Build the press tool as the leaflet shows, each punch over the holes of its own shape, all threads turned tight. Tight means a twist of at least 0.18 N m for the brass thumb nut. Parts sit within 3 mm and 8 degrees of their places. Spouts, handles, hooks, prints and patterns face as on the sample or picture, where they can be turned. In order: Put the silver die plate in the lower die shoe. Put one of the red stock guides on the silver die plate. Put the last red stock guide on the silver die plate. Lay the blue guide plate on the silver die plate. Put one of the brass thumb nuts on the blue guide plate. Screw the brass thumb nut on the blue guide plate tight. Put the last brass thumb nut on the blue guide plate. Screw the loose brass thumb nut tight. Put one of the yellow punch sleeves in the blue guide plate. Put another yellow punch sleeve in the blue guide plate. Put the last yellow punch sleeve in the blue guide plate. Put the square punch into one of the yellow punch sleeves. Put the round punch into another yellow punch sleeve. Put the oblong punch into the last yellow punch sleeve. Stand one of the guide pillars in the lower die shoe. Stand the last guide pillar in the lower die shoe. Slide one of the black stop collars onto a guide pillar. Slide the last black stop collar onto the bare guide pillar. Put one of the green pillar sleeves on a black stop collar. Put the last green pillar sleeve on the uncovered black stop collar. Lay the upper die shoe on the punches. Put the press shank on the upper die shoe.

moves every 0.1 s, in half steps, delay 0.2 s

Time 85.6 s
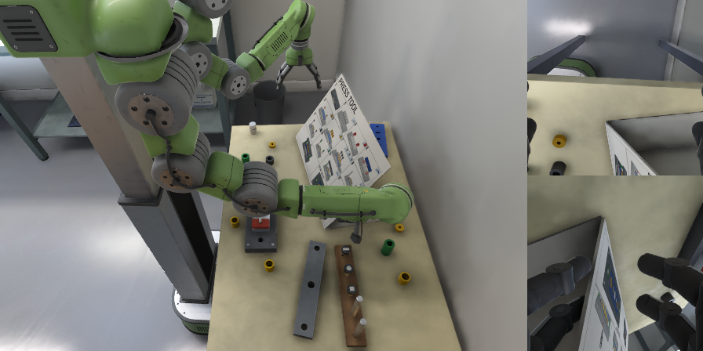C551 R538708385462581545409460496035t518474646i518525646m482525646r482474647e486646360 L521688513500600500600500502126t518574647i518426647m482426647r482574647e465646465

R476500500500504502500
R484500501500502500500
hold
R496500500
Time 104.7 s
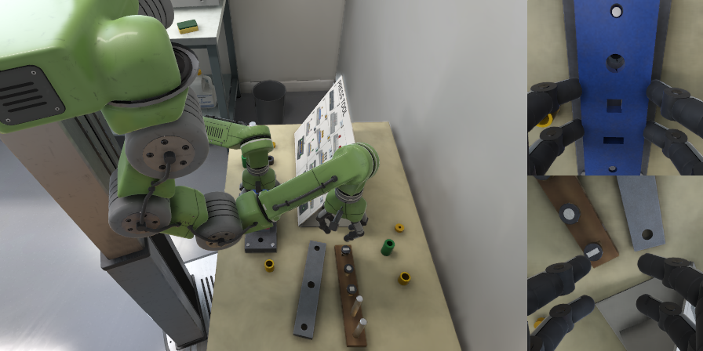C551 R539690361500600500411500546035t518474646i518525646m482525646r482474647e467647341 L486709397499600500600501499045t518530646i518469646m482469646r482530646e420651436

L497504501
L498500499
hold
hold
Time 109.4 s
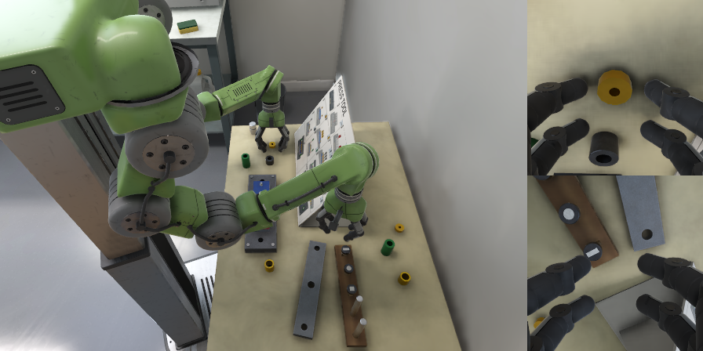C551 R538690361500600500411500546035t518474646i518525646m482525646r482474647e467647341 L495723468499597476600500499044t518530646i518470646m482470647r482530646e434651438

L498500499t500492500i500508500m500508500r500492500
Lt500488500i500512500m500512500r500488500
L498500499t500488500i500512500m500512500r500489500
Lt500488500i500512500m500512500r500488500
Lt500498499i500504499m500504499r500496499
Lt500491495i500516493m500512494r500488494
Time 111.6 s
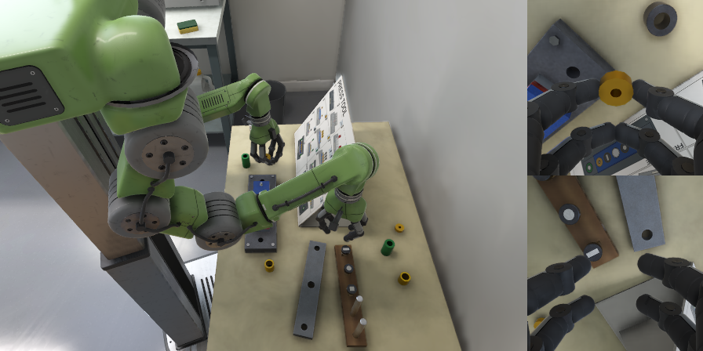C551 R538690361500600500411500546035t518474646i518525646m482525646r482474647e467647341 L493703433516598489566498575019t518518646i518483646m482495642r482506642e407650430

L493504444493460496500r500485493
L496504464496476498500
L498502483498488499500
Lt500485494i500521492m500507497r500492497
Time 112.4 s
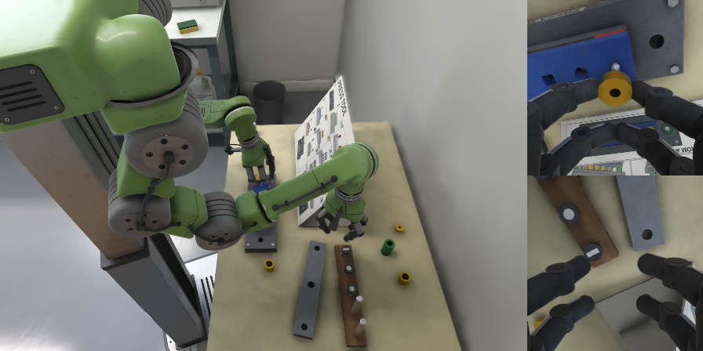C551 R538690361500600500411500546035t518474646i518525646m482525646r482474647e467647341 L490702414523597494527500596020t518517646i518482646m482494643r482507643e402650440

L500510500
L500514500
L500516500499500502500
L498514499
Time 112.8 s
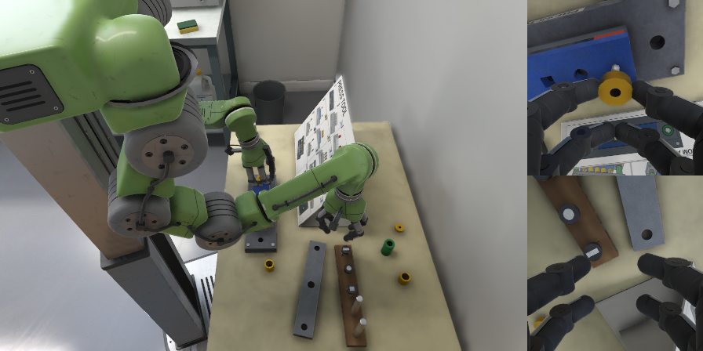C551 R538690361500600500411500546035t518474646i518525646m482525646r482474647e467647341 L490703414523597494527500596020t518518646i518482646m482494643r482507643e402650440

L498512499
L498510499
hold
L497502501t500489496i500515495m500503498r500497498
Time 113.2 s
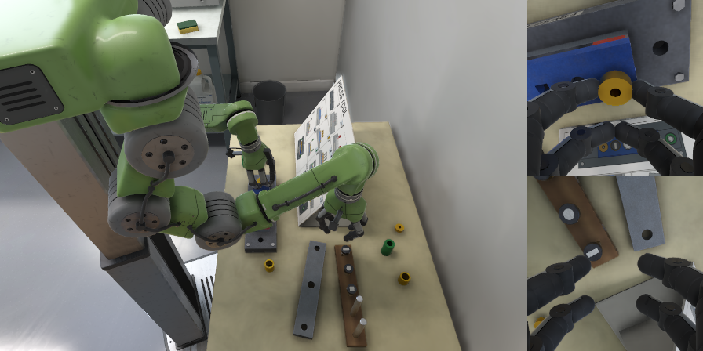C551 R538690361500600500411500546035t518474646i518525646m482525646r482474647e467647341 L490706414522597493527501596020t518518646i518482646m482494643r482507643e402651439

Lt500490497i499514496m500502499r500498499
hold
Lt500488496i499517494m500505498r500496498
Lt500485494i499522491m500509496r500491496
L498504499t500483492i499524489m500511494r500489494
L498506499500506500500t501481492i499527488m500513493r500486493
L497506496500528500500t501480490i499529486m500516491r500484491
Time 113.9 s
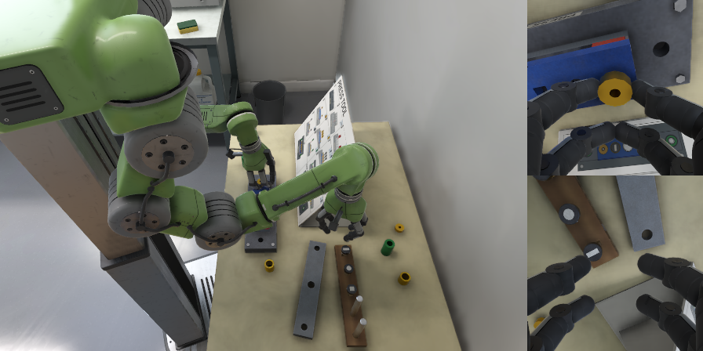C551 R538690361500600500411500546035t518474646i518525646m482525646r482474647e467647341 L490707414522597493527501596019t518517646i518482646m482495642r482506642e402651439

L496506495500554500500m500515492
L492506494500584500500t500480491r500485492
L489504492500606500500
L488504494500616500500
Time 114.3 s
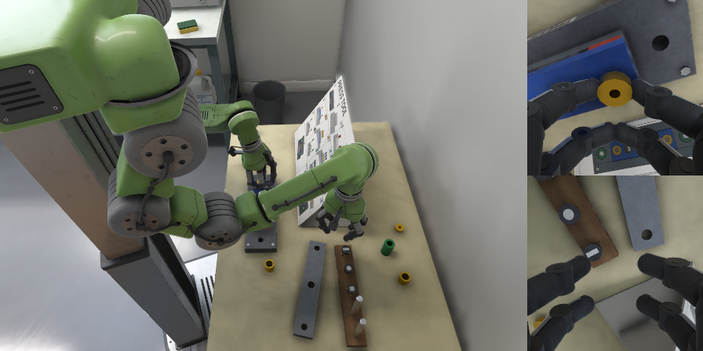C551 R538690361500600500411500546035t518474646i518525646m482525646r482474647e467647341 L490707413520597487553501585018t519516646i518482646m482495642r482506642e403651437

L487506495503618499500
L485506499503618499500
L486504502504618500500
L487504504505618498500
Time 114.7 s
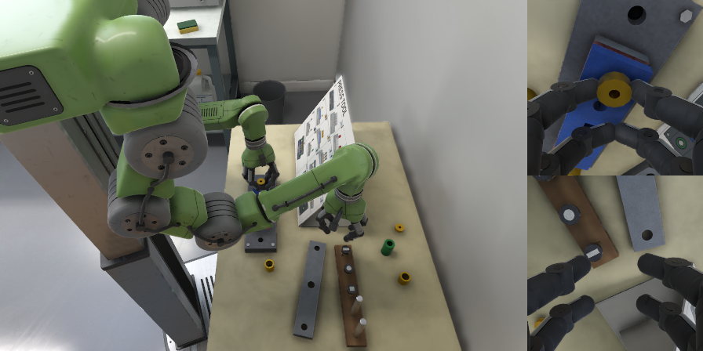C551 R538690361500600500411500546035t518474646i518525646m482525646r482474647e467647341 L487707411506597478596500527018t518516646i518482646m482495642r482506642e407650435

L487504507505618498500
L490504511504618497500
L492504511503618495500
L494504515503618495500
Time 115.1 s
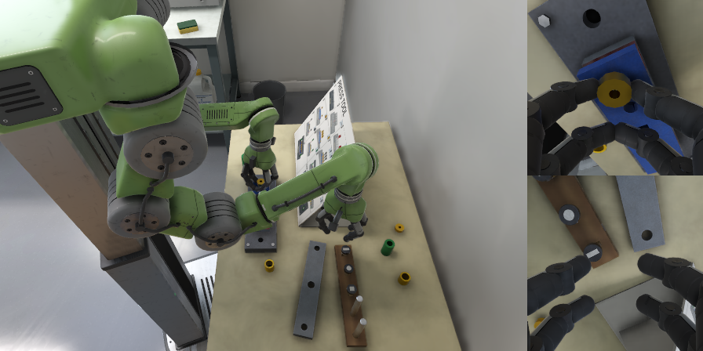C551 R538690361500600500411500546035t518474646i518525646m482525646r482474647e467647341 L484707412489598485582500443018t518516646i518482646m482495642r482506642e415648434

L496504516503618495500
L501504516500618496500
L503504515498616495500
L506504514498604495500
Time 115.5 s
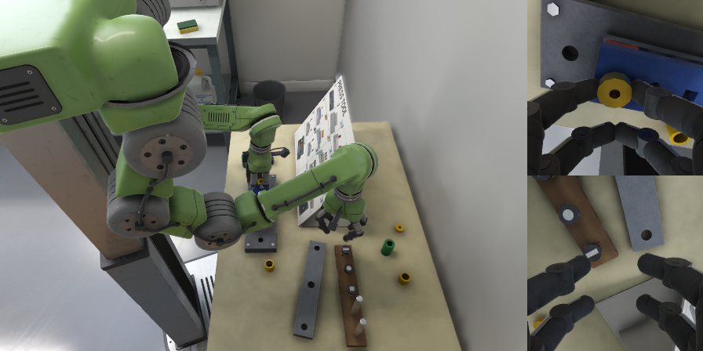C551 R538690361500600500411500546035t518474646i518525646m482525646r482474647e467647341 L482708415485599499509500400018t518516646i518482646m482495642r482506642e417644435

L506504510497586496500
Re500502500 L506504505498550499500e497482501
L504502502500518500500
hold
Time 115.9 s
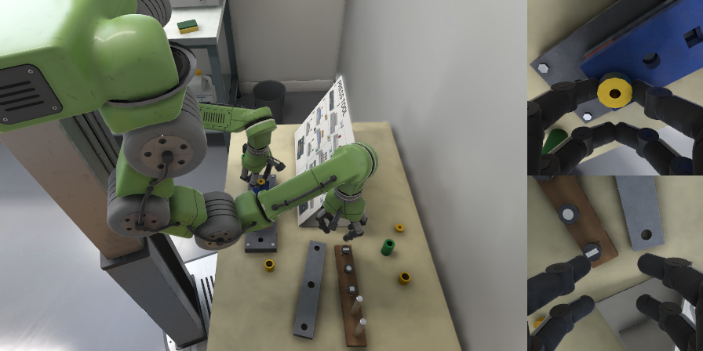C551 R538690361500600500411500546035t518474646i518525646m482525646r482474647e467647341 L483708418491599507438500421018t518516646i518482646m482495642r482506642e415641436

hold
Lt500485494i499522491m500511494r500489494
L503500499t500495498i500508497m500504498r500496498
Lt500501500i500499500m500499500r500501500
Lt500501500i500499500m500499500r500501500
L501500498t500501500i500498500m500498500r500502500
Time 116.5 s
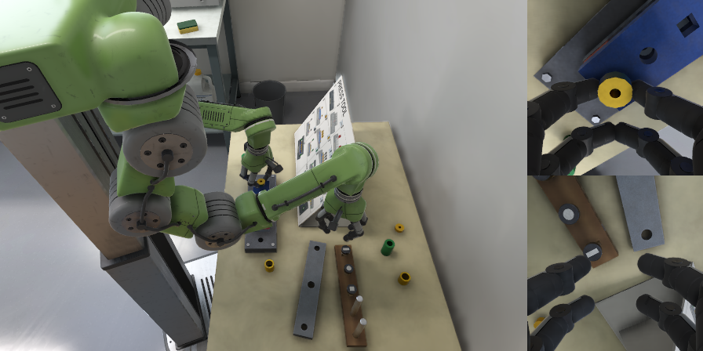C551 R538690361500600500411500546035t518474646i518525646m482525646r482474647e467648341 L483708418492599507432500426020t518518646i518482646m482494642r482506642e415639436

L499500497500496500500t500501500i500498500m500498500r500502500
L497498496500476500500t500505500i500495500m500493501r500507501
L496498495501452498500t500505500m500488503r500511503
L493500492499424497500t500503500i500497500m500487503r500512503e496522500
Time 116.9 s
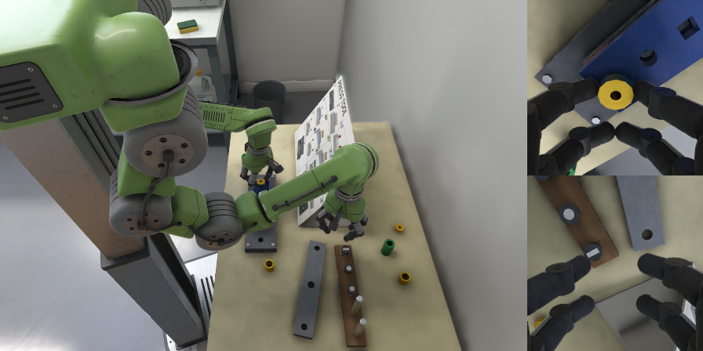C551 R539690361500600500411500546035t518474646i518525646m482525646r482474647e467648341 L483708418491599507433500426024t518520646i518480646m482492642r482509642e415639436

L493498487499400497500m500490503r500509503
L497498485499390497500r500506501
L499498484499388497500m500497501r500503501
L501500485501390498500
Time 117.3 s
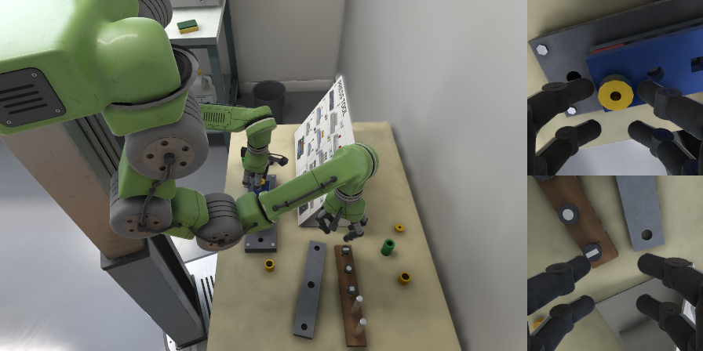C551 R538690361500600500411500546035t518474646i518525646m482525646r482474647e467649341 L482708416490599502481500402032t518524646i518476646m482480645r482520646e414643436

L505498487501388498500m500498500
L509498487502388496500r500501500
L510500489503388499500
L513500493500388500500
